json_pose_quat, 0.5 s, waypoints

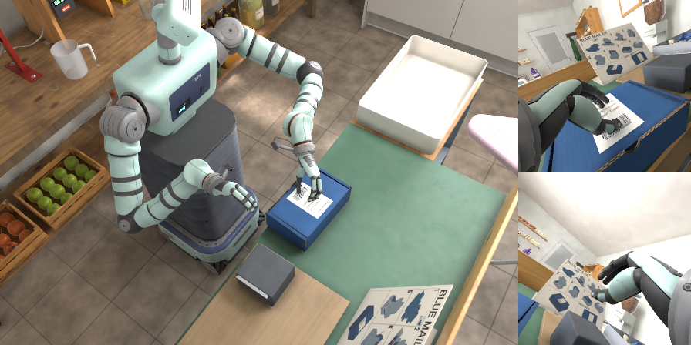R 527 -213 179, 91 -2 -42, 41 -14 90, 19, tips 13 24 105, 18 55 105, 3 55 105. L 591 -49 90, 13 -54 -83, -94 19 -27, 36, tips 15 -17 104, 18 -65 105, 4 -65 105. Base. Camera 946 -635 1175, -39 43 -82, 80 60 -6
{"right": {"position": [0.527, -0.213, 0.179], "rotation": [0.359, 0.641, 0.547, 0.401], "gripper": 0.019, "thumb": [0.013, 0.024, 0.105], "index": [0.018, 0.055, 0.105], "middle": [0.003, 0.055, 0.105]}, "left": {"position": [0.591, -0.049, 0.090], "rotation": [0.115, 0.578, -0.763, 0.264], "gripper": 0.036, "thumb": [0.015, -0.017, 0.104], "index": [0.018, -0.065, 0.105], "middle": [0.004, -0.065, 0.105]}, "base": [0.000, 0.000, 0.000]}

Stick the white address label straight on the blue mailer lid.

{"right": {"position": [0.529, -0.215, 0.178], "rotation": [0.358, 0.642, 0.547, 0.401], "thumb": [0.013, 0.023, 0.105]}, "left": {"position": [0.594, -0.051, 0.117], "rotation": [0.114, 0.579, -0.763, 0.264], "gripper": 0.039, "thumb": [0.012, -0.013, 0.104], "index": [0.018, -0.066, 0.105], "middle": [0.004, -0.066, 0.105]}}
